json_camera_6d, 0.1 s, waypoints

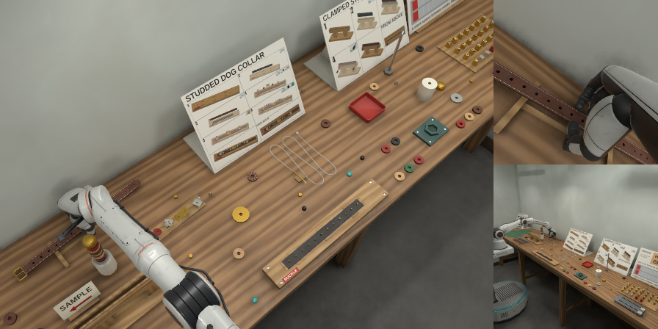R -526 198 1479, -5 61 79, -73 -57 39, 12, tips 24 42 154, 25 88 156, 9 62 97, -14 57 87, -30 57 78. Base. Camera 1361, 0 -53 -85
{"arm": {"position": [-0.526, 0.198, 1.479], "rotation": [-0.685, 0.554, -0.473, -0.726, -0.567, 0.388], "gripper": 0.012, "thumb": [0.024, 0.042, 0.154], "index": [0.025, 0.088, 0.156], "middle": [0.009, 0.062, 0.097], "ring": [-0.014, 0.057, 0.087], "little": [-0.030, 0.057, 0.078]}, "base": [0.000, 0.000, 0.000]}

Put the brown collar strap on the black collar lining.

{"arm": {"position": [-0.524, 0.179, 1.453], "rotation": [-0.689, 0.558, -0.463, -0.723, -0.573, 0.386], "gripper": 0.000, "thumb": [0.026, 0.052, 0.151], "index": [0.026, 0.079, 0.153], "middle": [0.009, 0.064, 0.091], "ring": [-0.014, 0.060, 0.081], "little": [-0.031, 0.059, 0.073]}, "base": [0.000, 0.000, 0.000]}
